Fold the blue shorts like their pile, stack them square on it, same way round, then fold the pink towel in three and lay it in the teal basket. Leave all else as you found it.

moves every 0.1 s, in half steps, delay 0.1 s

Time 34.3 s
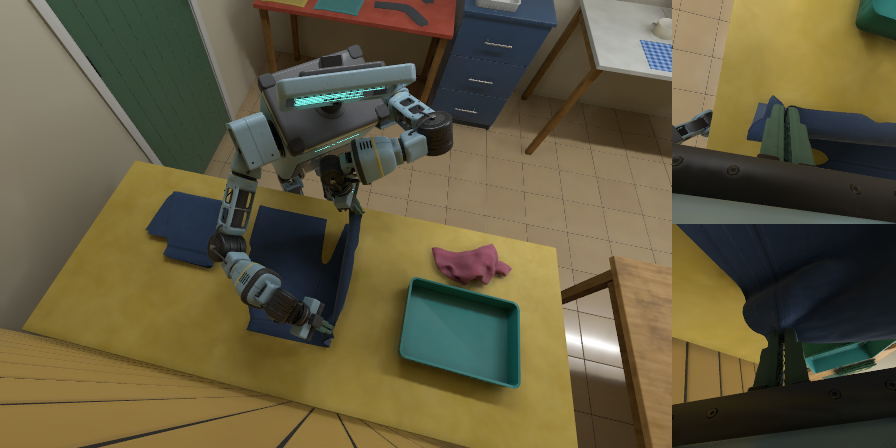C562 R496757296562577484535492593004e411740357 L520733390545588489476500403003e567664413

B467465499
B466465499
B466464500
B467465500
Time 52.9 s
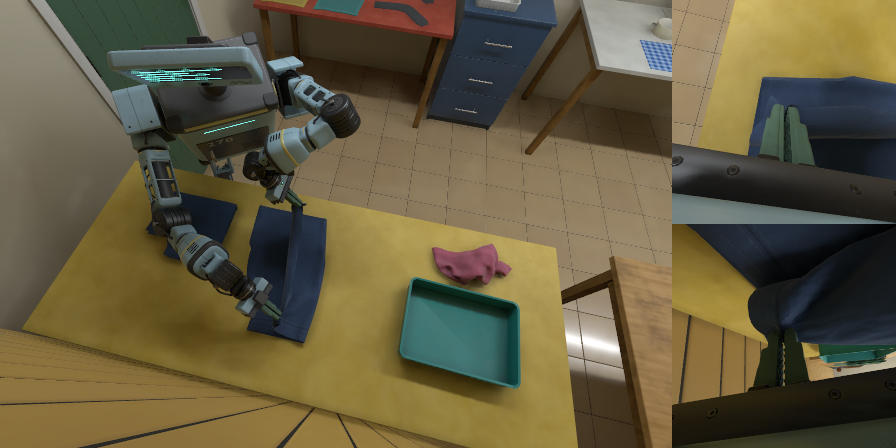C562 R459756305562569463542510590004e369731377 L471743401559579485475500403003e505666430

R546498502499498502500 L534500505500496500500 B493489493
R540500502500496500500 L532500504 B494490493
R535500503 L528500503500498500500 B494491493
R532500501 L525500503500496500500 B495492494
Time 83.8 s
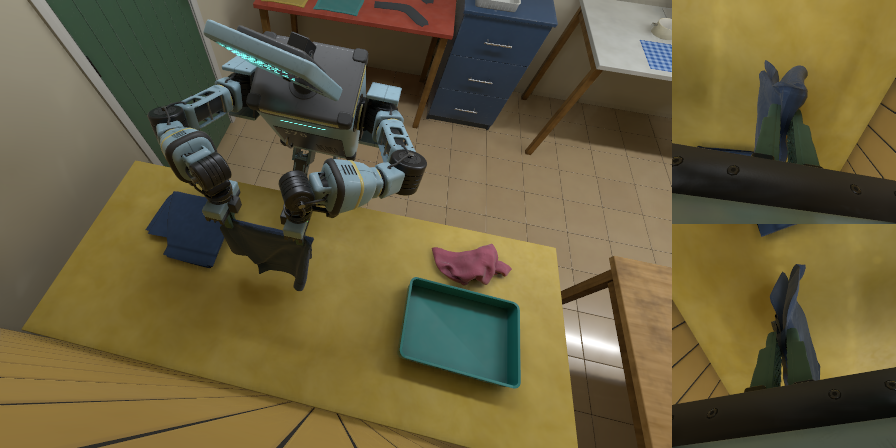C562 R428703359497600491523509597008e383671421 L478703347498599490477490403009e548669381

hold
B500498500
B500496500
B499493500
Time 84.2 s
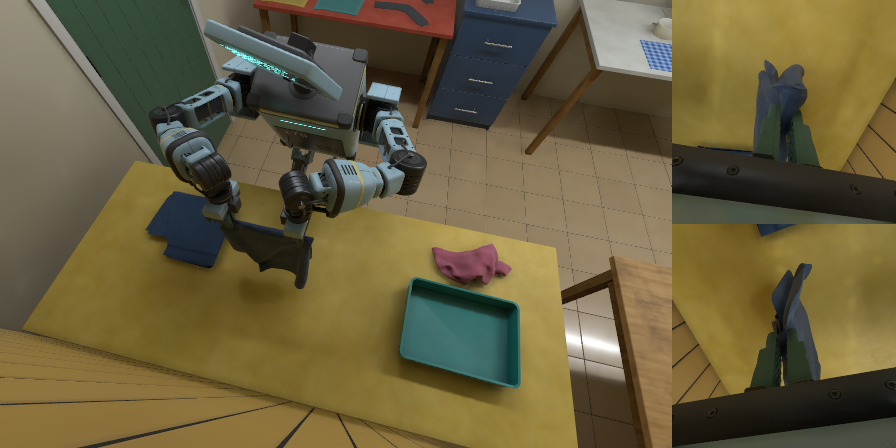C562 R428703359497600491523509597008e383671421 L478703347498599490477490403009e548669381

B499489500
B499485500
L497498500 B499482500
B499480500
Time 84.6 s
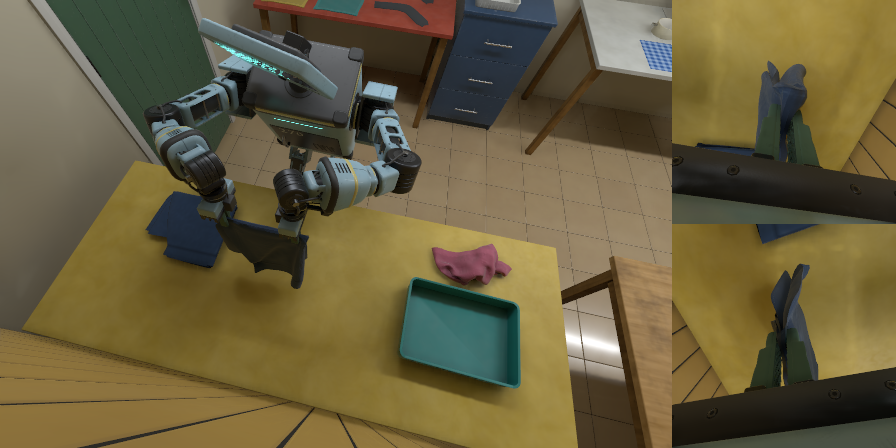C562 R423703361497600491523509597008e377671423 L473703349498599490477490403009e542669383

B498477500
R500498500 B498474500
B498472500
B498470501
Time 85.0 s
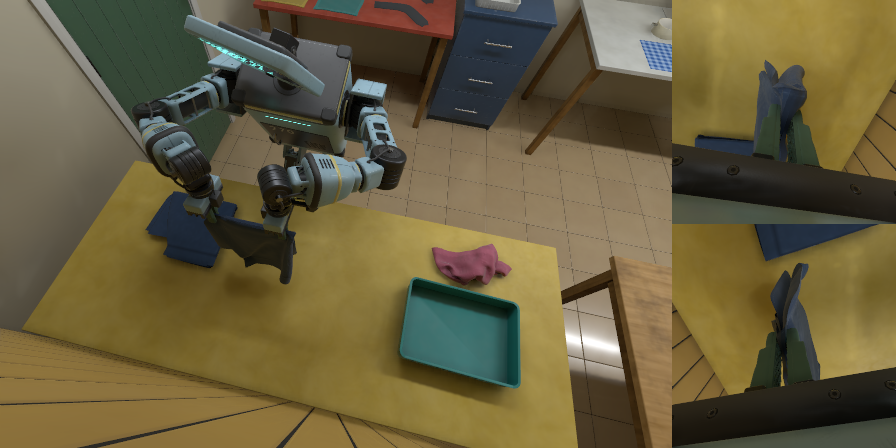C562 R411703365497600491523509597008e366671427 L461703353498599490477490403009e531669387

B498468501
B498466500
B497464500
B497463500
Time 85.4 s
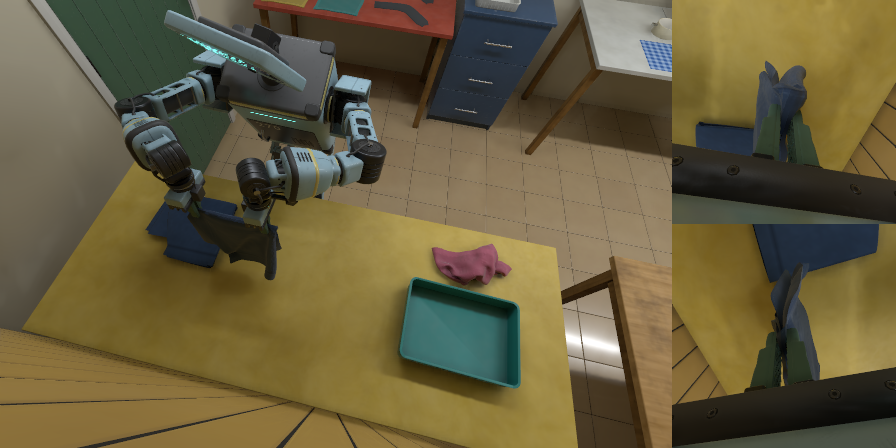C562 R399703369497600491523509597008e352671432 L449703357498599490477490403009e517669392

B497463500
B498462500
B498462500
B497462500
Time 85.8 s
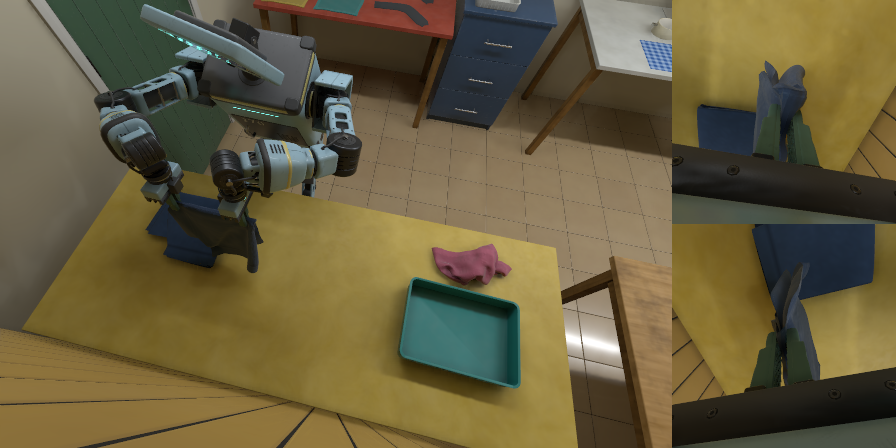C562 R383703374497600491523509597008e336671437 L433703362498599490477490403009e501669397

B497462500
B497463501
B498464501
B498465500
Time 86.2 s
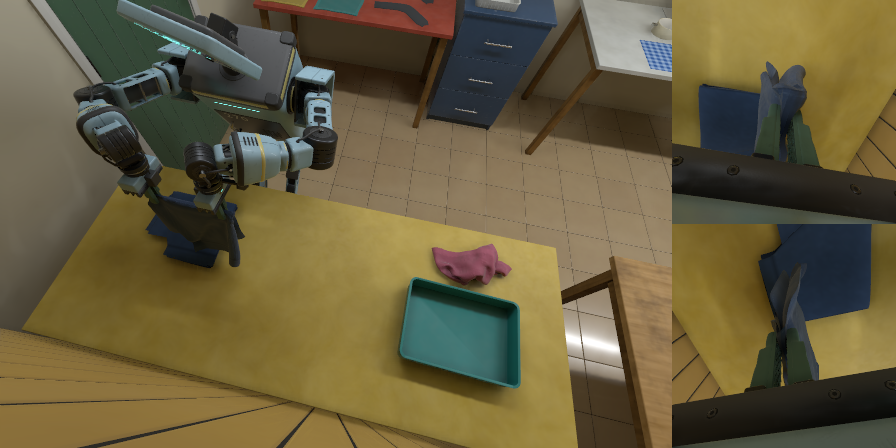C562 R365703380497600491523510597008e321671442 L415703369498599490477490403009e485669403

B498466500
B497468500
B497470500
B498473500
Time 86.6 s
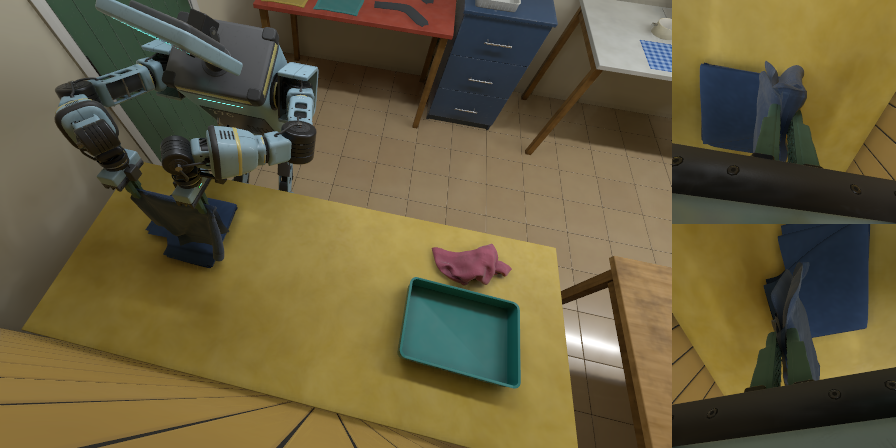C562 R351703385497600491523509597008e307671447 L401703373498599490477490403009e472669407

B499475500
B499478500
B499481500
B499484500
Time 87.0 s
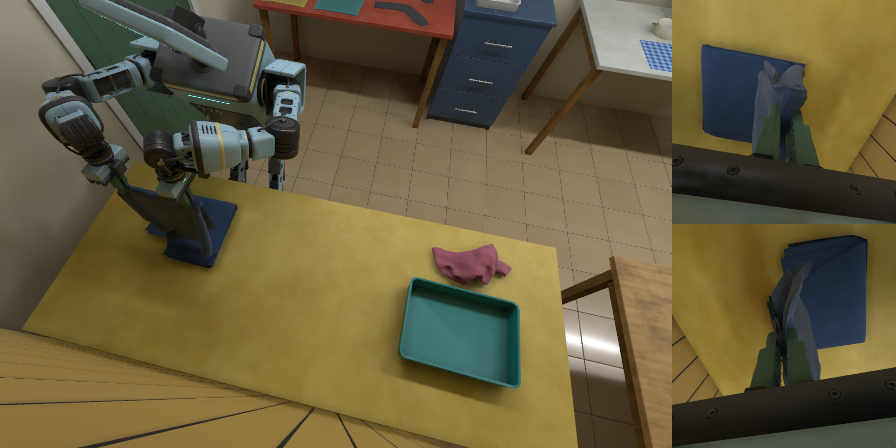C562 R342703388497600491523509597008e297671450 L392703376498599490477490403009e462669410

B499486501
B499490501
B499493500
hold
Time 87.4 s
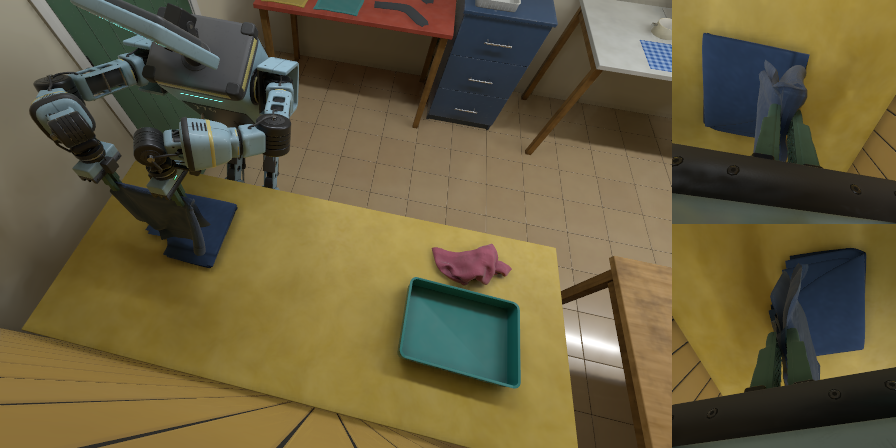C562 R338703389497600491523509597008e293671451 L388703378498599490478490403009e458669412

hold
hold
hold
hold
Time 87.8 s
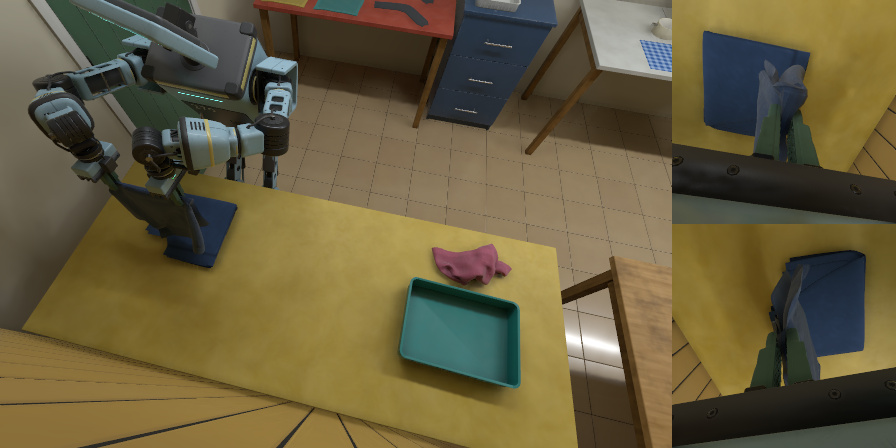C562 R338703389497600491523509597008e293671451 L388703378498599490478490403009e458669412

hold
hold
hold
hold
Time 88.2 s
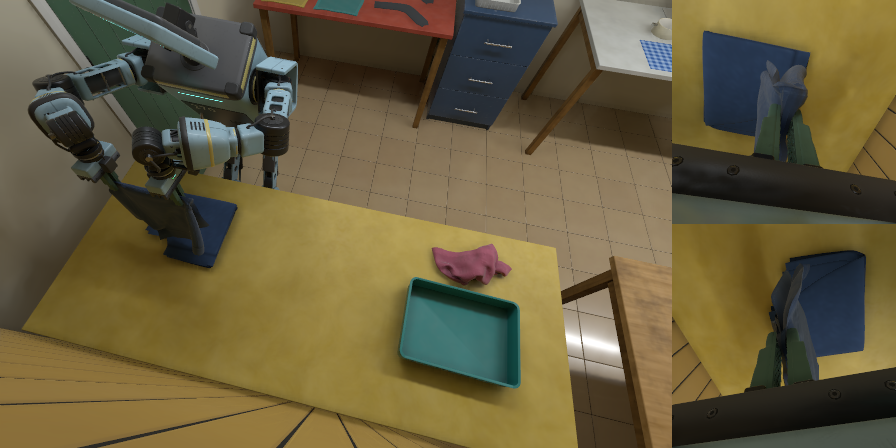C562 R337703389497600491523509597008e293671451 L388703378498599490477490403009e458669412

hold
hold
hold
hold
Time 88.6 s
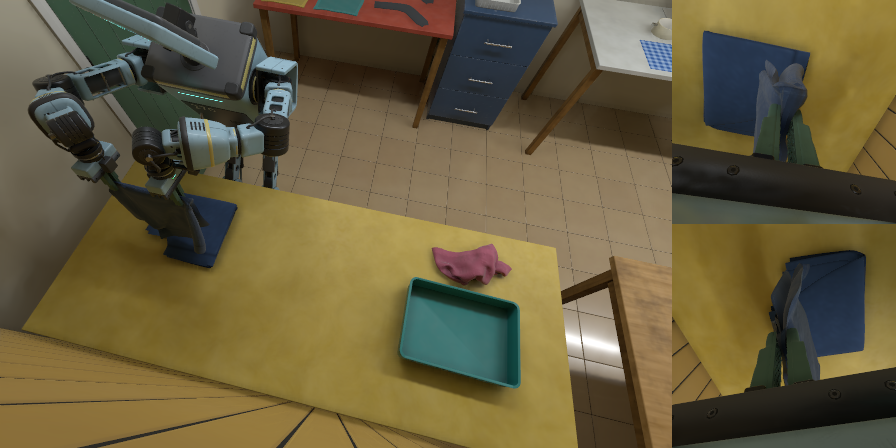C562 R337703389497600491523509597008e293671451 L388703378498599490477490403009e457669412

hold
hold
hold
hold
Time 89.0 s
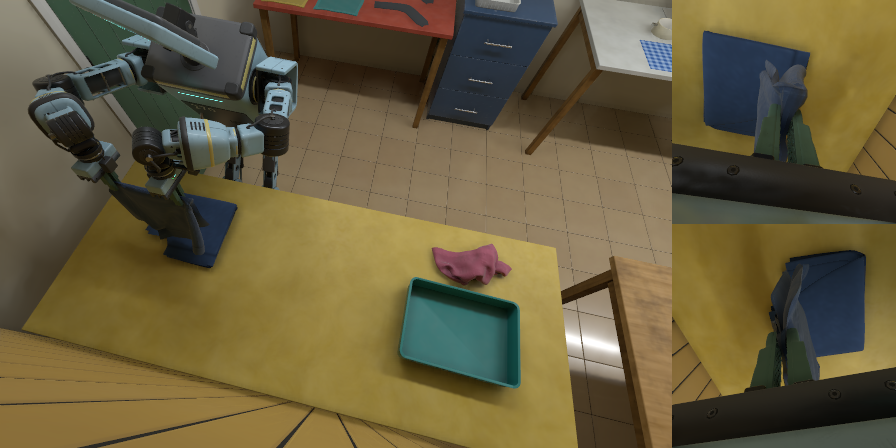C562 R337703389497600491523509597008e293671451 L388703378498599490477490403009e457669412

hold
hold
hold
R500500497 L500500497
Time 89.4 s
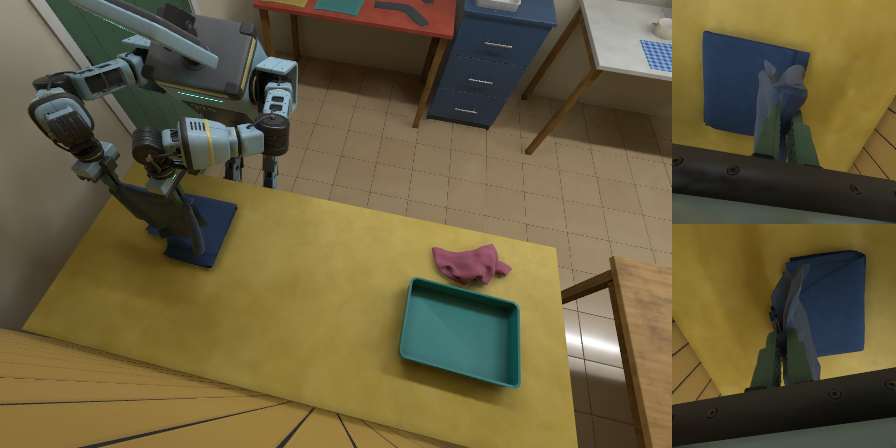C562 R337703389497600491523509597008e293671451 L388703378498599490477490403009e457669412

R499500494 L499500494497500500500
R498502489497500500500 L498502489
R496502485494500501500 L498502486497500500500
R495502479494500501500 L495502479494500501500
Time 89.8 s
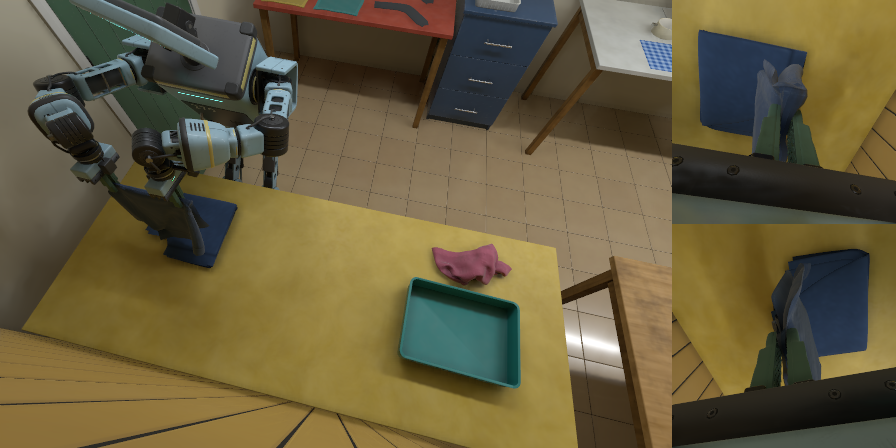C562 R337703387497599489523512597008e293671451 L387703375497599488477488403009e457669412

R495502474493500502500 L495502474492500501500
R494504468493500502500 L494504468492500501500
R492504464490500503500 L493504462492500501500
R489504457489500502500 L492504457490500503500
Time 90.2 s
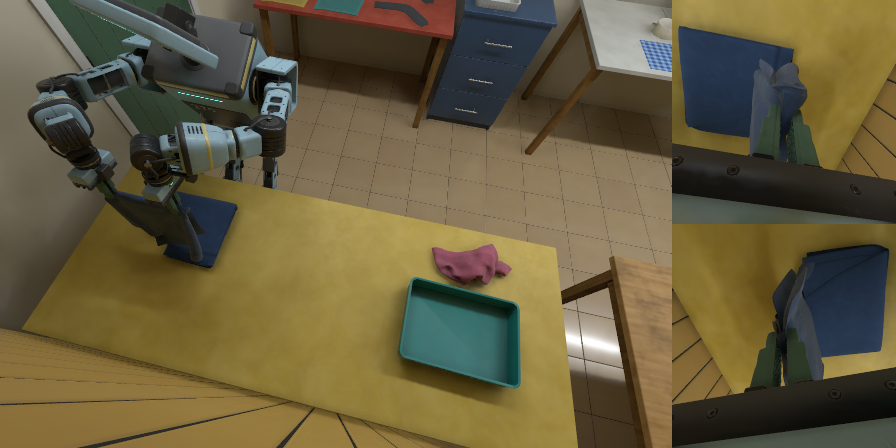C562 R336704380495599484523517596008e296672450 L386704369496598483478483404009e454670412

R489504454488500503500 L490506453489500502500
R490506453488500503500 L490506453489500502500
R488506452488500503500 L490504453488500503500
R490504456489500502500 L493504455488500503500e486498499
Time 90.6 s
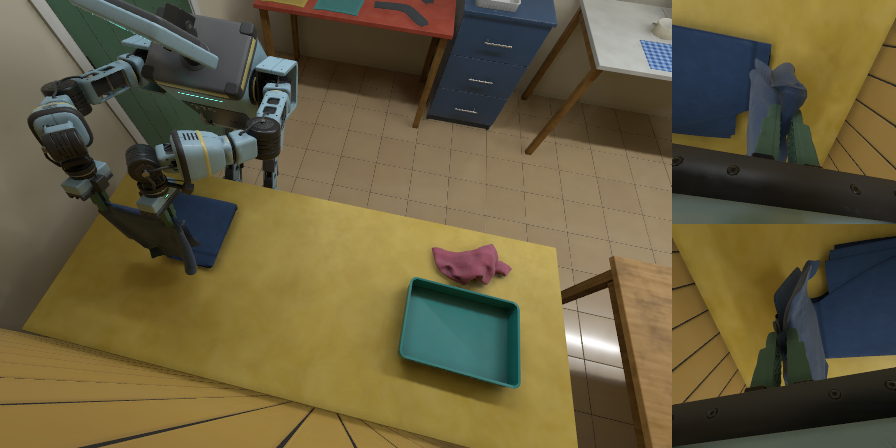C562 R333706370494597475522525594008e300673447 L383706358494597475478474406009e450672411

R492504460490500503500 L494504461490502503500
R492504467490500503500 L494502468492502501500
R493502472492500501500 L495502474492500501500
R495500479494500501500 L494502478
